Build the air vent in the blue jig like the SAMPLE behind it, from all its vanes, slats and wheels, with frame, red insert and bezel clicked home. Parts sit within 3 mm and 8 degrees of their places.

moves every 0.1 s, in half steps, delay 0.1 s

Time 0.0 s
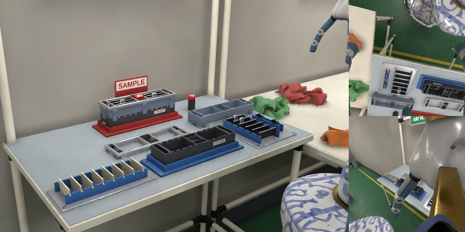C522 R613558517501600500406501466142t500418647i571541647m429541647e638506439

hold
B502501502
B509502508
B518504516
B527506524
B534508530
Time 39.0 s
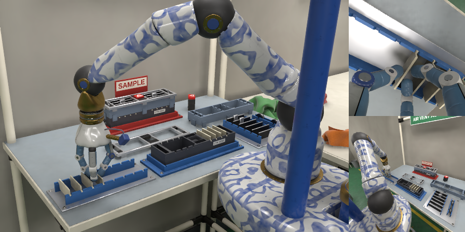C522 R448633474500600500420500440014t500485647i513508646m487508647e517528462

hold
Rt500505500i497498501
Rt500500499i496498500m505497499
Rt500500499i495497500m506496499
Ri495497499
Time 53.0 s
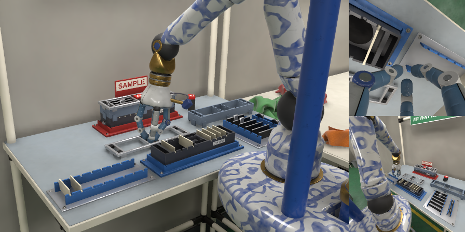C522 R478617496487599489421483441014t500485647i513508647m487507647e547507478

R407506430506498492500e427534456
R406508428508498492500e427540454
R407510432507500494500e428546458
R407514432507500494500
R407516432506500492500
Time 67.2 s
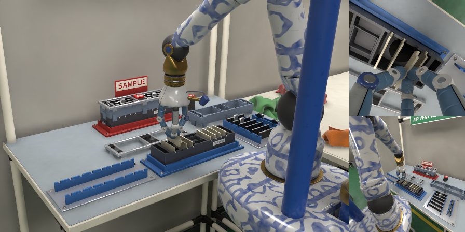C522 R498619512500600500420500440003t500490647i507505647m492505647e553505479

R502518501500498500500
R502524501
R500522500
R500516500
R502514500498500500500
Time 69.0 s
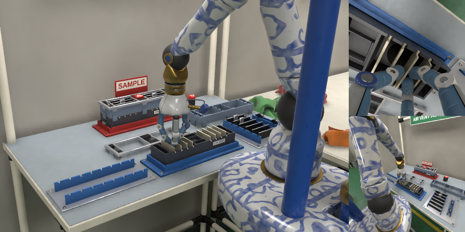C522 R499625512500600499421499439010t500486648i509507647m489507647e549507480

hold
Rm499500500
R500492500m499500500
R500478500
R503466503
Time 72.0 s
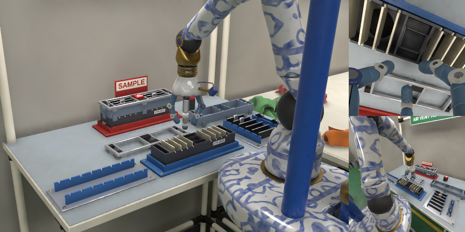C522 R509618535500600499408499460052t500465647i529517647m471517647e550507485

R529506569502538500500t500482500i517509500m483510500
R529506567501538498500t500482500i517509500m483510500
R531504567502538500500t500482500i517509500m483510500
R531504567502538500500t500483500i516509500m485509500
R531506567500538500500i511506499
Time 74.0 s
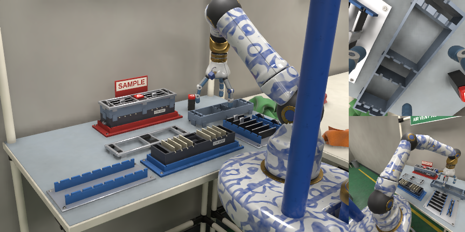C522 R540624606500600499439501579126t500429647i562535647m439536647e533536530

R505500511
R500498502500500502500
hold
hold
R504522499
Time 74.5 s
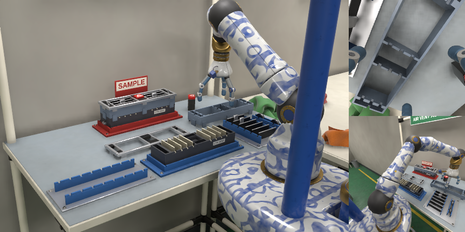C522 R542625609500600500440500580127t500429647i562535647m439536647e534537532

R508542498
R508548500
R504536499e489518507
R500520500e490512502
hold
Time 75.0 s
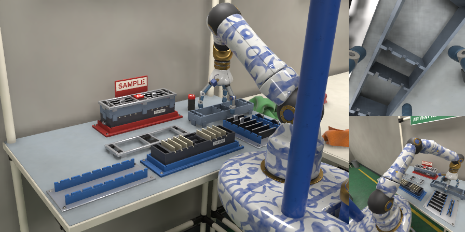C522 R543634609500600500440500580127t500429647i562535647m439536647e533541534

hold
hold
Rt500507500i495498500m504498500
Rt500512500i490495500m509495500
Rt500512500i489494500m509495500
Ri490494500m509494500
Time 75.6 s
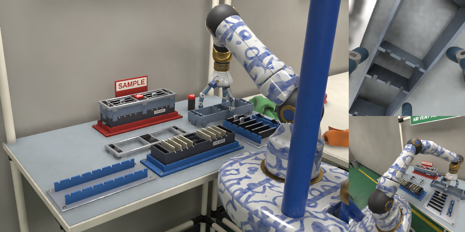C522 R543634609500600500440500580112t500437647i556532647m444533647e533541534

Rt500492500i490494500m509494500
Ri489494500m509494500
Ri490494500m499501499
Rt500507500i496498500m503498500
Rt500515500i493495499m509495499
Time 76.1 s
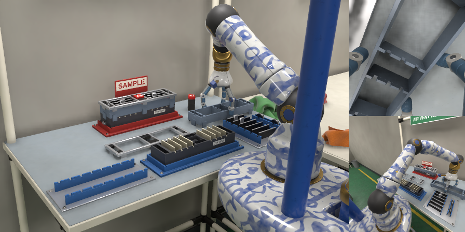C522 R543634609500600500440500580099t500431647i543525647m453527647e533541534

hold
Rt500512500i491494499m510494499
Rt500511500i491493499
R500488500m506494500
R502468500i493492499
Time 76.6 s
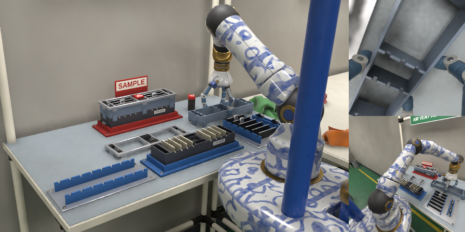C522 R543633609500600500440500580088t500439647i540526646m459526646e533541533

R499452496i494493499m506494499
R498442492
R493442479
R486448460
R476456438
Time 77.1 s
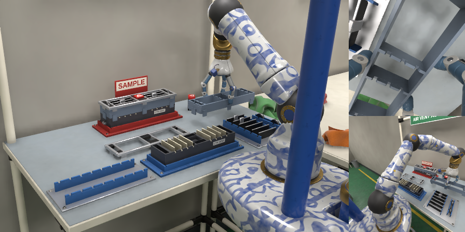C522 R540619603500600500440500580088t500439647i540526646m459526646e534533527

R467460417e487450421
R464464406
R462468398
R461474399
R461478399
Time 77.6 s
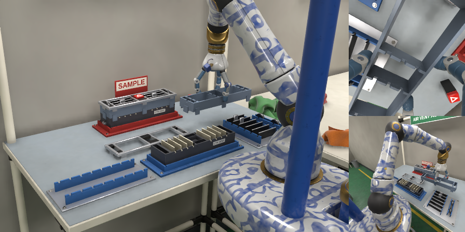C522 R531610578500600501440499580088t500439647i540526646m460526646e534519504

R460478397e522460414
R461478399e529466417
R461480399e541468424
R461484399e551470432
R460486397e557472441
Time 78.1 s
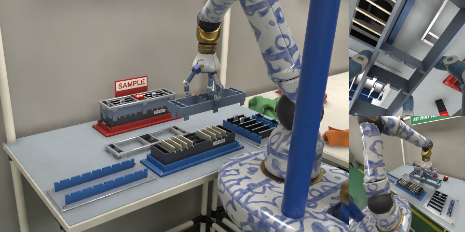C522 R522606554500600501440499580088t500439647i540526646m460526646e544509483

R460488395496498501500e562476450
R463494400e557482463
R468504411e543488473
R473516431498500499500e522494480
R482526453
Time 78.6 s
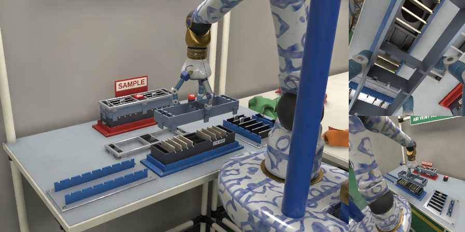C522 R512606529500600500439500579088t500439647i540526646m460526646e556504473

R490536476
R495544489
R500540498500500500500
hold
R500504502
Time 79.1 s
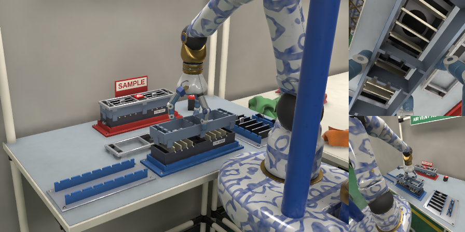C522 R512615527500600500439500580088t500439647i540526646m460526646e550506472

hold
hold
R500508502495500497500
R501520504492500494500
R501524504492500494500
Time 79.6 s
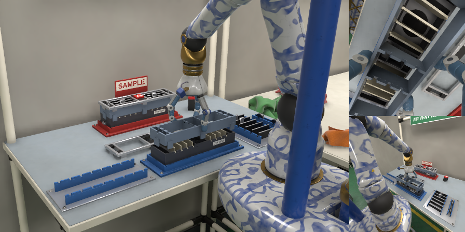C522 R512617527502600497439504579088t500439647i540526646m460526646e546508472

R500518502
R503508497502500501500i495492499
R505502495507500504500
R505502495508500506500
R503504497505500505500
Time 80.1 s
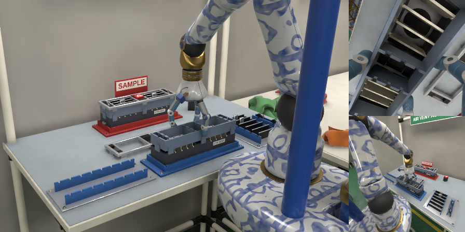C522 R512620527501600499439501580088t500440647i540526646m460526646e546508472

R500508500
R498508500
hold
hold
hold
R500500500t500505500i497496500m502497500
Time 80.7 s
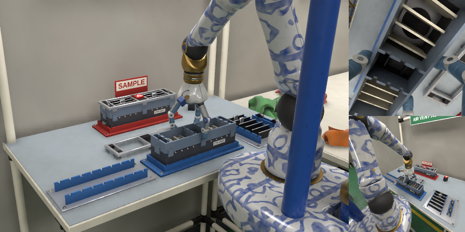C522 R512621527500600500439500579091t500437647i541527646m459527646e546508472

Rt500501500i499500500m500500501
Rt500499500i501500500m499501500
Rt500499500i502501500m499501500
Rt500498500i503501500m498501500
Rt500497500i503501500m497501500
Rt500493500i513505500m488505500
Rt500492500i516507500m485507500
Rt500496500i513505500m487505500
Rt500501500
Rt500504500
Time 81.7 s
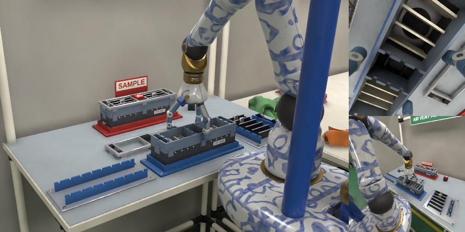C522 R512621527500600500439500579117t500431647i557533647m443533647e546508472

hold
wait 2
R500490500
R500474500
R504466501504500499500
R509470502507498496500
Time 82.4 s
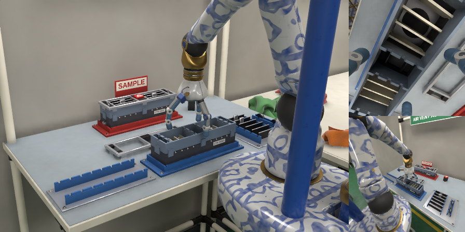C522 R512617527500600501439499579116t500434647i557533647m443533647e550506472

R515478502509498496500
R524484506511498493500e525494486
R525490508511498495500
R514496505
hold
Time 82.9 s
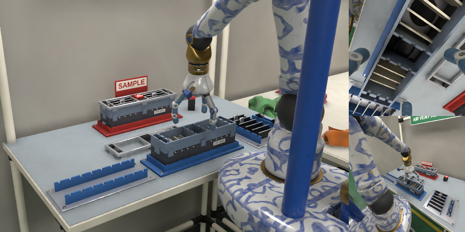C522 R517613529503599510438494578116t500434647i557533647m443533647e556505470

hold
hold
Rt500506500i495497500m505497500
R500502500t500511500i490494500m509495500
R500504500500498500500t500511500i490494500m510494500
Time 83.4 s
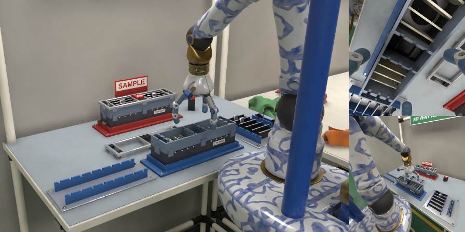C522 R517613529504599510438495578102t500441647i551530647m448530647e556505469

R500506500t500508500i490494500m510494500
R500506502t500505500i490494500m510494500
R500506502t500504500i496497500m504498500
R500504500t500505500i496497500m504498500
R500504500t500507500i497498500m503498500
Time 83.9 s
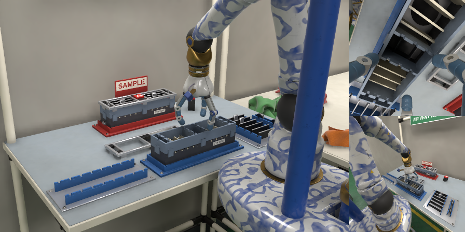C522 R517615529504599510437495577082t500450647i542524647m458524647e555505470

R500508500t500499500i495497500m505497500
R500512500t500499500i495497500m505497500
R500514500t500501500i499500500m501500500
R502520500500500498500t500505499i497499500m501499499
R502526500t500505500i498499501
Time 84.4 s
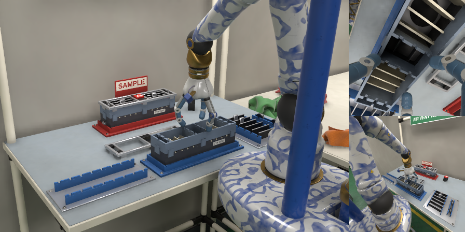C522 R517617529502600509437494578075t500451646i538523644m462522646e554505471

R502528500m501499500
R502526500
hold
hold
R502512501t500501501i500499503m499501500
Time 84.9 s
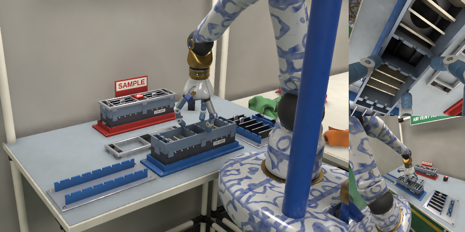C522 R517617529502600507437495578074t500452646i538523644m463521647e553505472

R502498501t500491502i510504504m489506501
R502490500t500480501i520511503m479512501
R500488500t500478500i523513501m477513500
R491492498498502499500t500484499i522513499
R483496498490504502500t500493499i510505499
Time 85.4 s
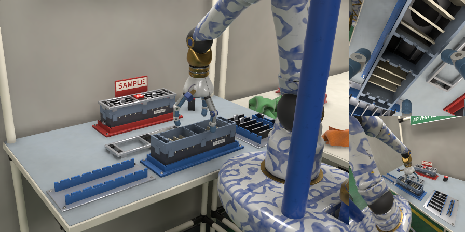C522 R516615529503600508437496578122t500431647i559534647m441534647e555505471

R479500497489504505500i503502499
R479504497489504505500i499499500
R487514497493502504500
R496524499
R500530500
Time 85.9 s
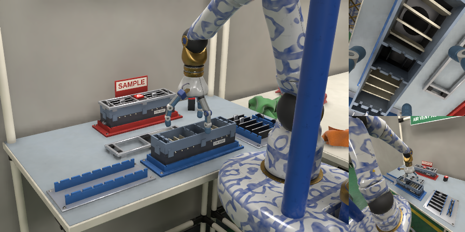C522 R513619528501600500439500580127t500428647i562536647m438535647e549507473

R500528500
R500518500
hold
hold
hold
Rt500506500i495498500m504498500
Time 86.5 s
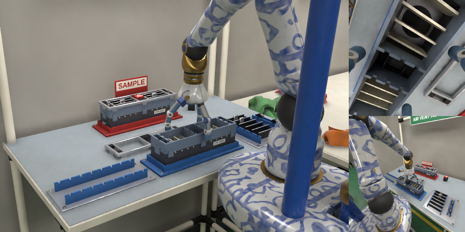C522 R512622528500600500439500580127t500428647i562536647m438535647e546508474

Rt500511500i490495500m509495500
Rt500511500i490494500m510495500
Rt500508500i490494500m510495500
Rt500494500i490494500m510495500
Ri490494500m510494500
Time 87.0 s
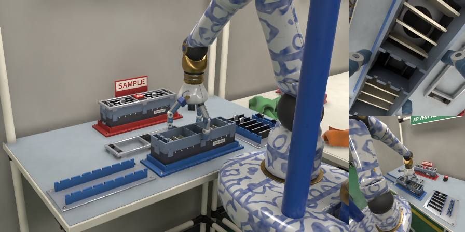C522 R512622528500600500439500580102t500437647i549528647m451529647e546508474

Rt500493500i490494500m510494500
Rt500506500i497498500m503498500
Rt500514500i492495499m507496499
Rt500517500i489494498m510494498
hold
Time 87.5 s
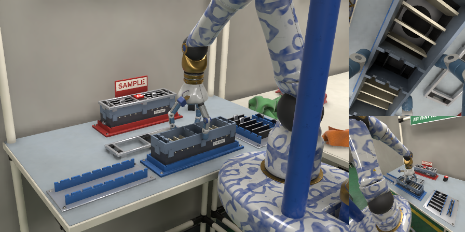C522 R512622528500600500439500580089t500438647i541525646m460525646e546508474

Rt500515500i488491498m511492498
R500498500i491491499m509491499
R500492500i492491499m508491499
R500490500m507491499
hold
Ri493490499
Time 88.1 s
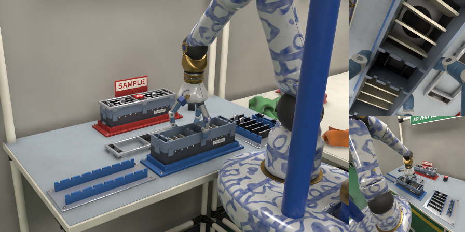C522 R512621528500600500439500580085t500439646i538525646m462525646e547507474

hold
hold
hold
R500502500t500507500i497495499m503495499
R500506500t500501500i500500499m500500501
Rt500499500i501500500m499500500
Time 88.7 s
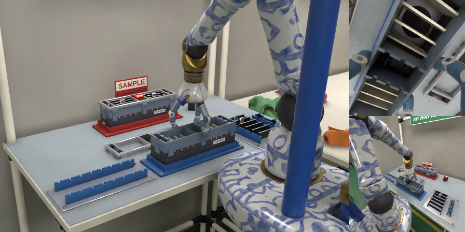C522 R512621528500600500439500580085t500438646i538525647m462525646e546508474

Rt500499500i501501500m498501500
R500486502t500498500i502501500
R500472502t500498500i503501500m497501500
R502466500t500494500i512505500m488505500
R502470500t500490500i517508500m483508500
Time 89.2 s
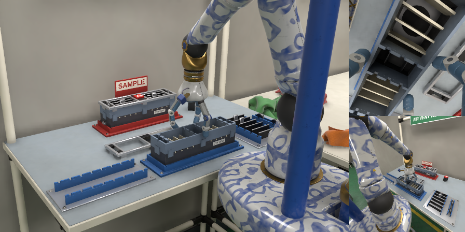C522 R512618528500600500439500580092t500435646i541526646m460526647e550506474

R500482500t500487500i520509500m480509500
Rt500493500
Rt500499500
Rt500504501
R500498502t500513500i498498500m502499500
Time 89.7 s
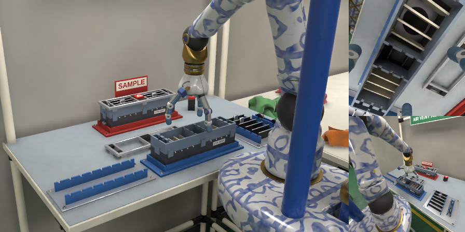C522 R512615528500600500439500580129t500425647i562536647m438536647e552506474

R500486508t500517500i493496500m507496500
R500476518498498500500t500513500i490494500m510494500
R501472545500492500500t500507500i490494500m510494500
R502474576502484500500t500503500i490494500m510494500
R503480596502476500500t500503500i490494500m510494500
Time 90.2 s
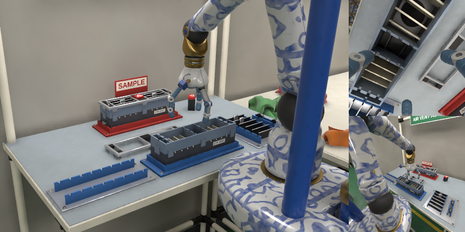C522 R513609539500600500433500575098t500442647i549528647m451528647e550506477

R503484604502470500500t500504500i490494500m510494500
R504486608502468500500t500507500i490494500m510494500e439530552
R504490608502468500500t500508500i490494500m510494500e445532559
R504492608502468501500t500509500i489494500m510494500e455534567
R504492608504468501500t500508500i495498500m505498500
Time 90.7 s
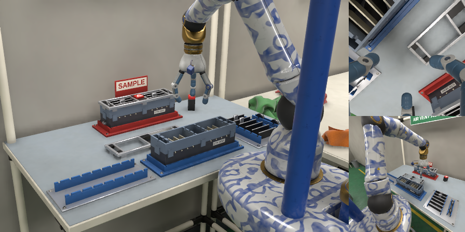C522 R513606564501600500416500555072t500451647i536520647m464520647e535514492

R504492608504468501500t500511500i495498500m505497500
R504494608504466499500i499500500m501500500
R504494608502466500500t500503499i493496498m507496498
R505494610502468501500t500502500i498499500m502499500
R503496611504468501500i499499500m501499500
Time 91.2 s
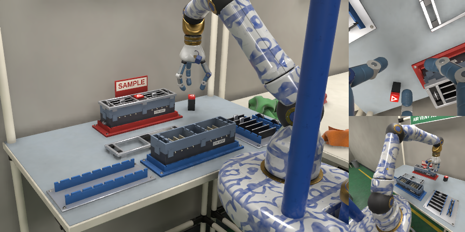C522 R514605593500600501404500528056t500460646i529517646m471517646e531526514

R502498609504466501500t500506499i497498499m503498499
R502502609504466501500t500502500i501500500m499500500
R502504609504470501500t500502500i498499500m502499500
R502512592502478501500i502501501m498501501
R501520572502486501500t500501500
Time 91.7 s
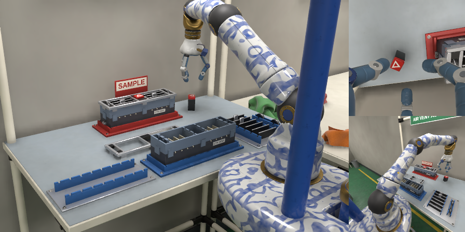C522 R515607622500600502400500500053t500464646i529517646m471517647e536546540

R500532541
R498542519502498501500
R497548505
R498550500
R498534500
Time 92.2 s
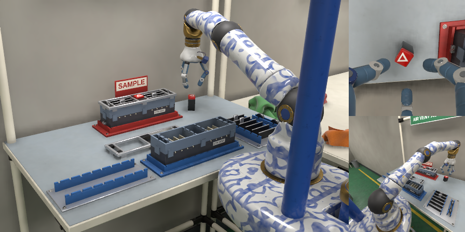C522 R515618625499600503400499498054t500464646i530517647m470517647e538554545

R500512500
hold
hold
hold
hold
